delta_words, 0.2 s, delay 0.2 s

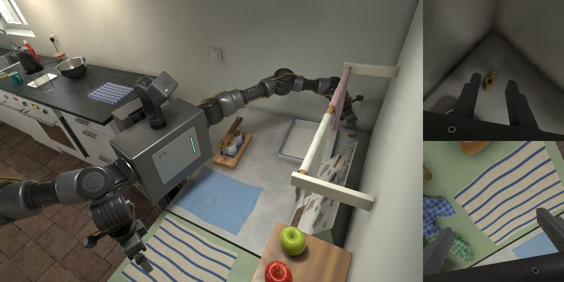R -310 695 339, 0 100 0, -57 0 82, 110. L 623 938 1068, 50 87 -1, -1 0 -100, 34. Base. Camera 1026, -10 66 75, 99 14 0

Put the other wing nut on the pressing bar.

R right 0 L right 2 down 9 away 1 tipaway 0 B500500500
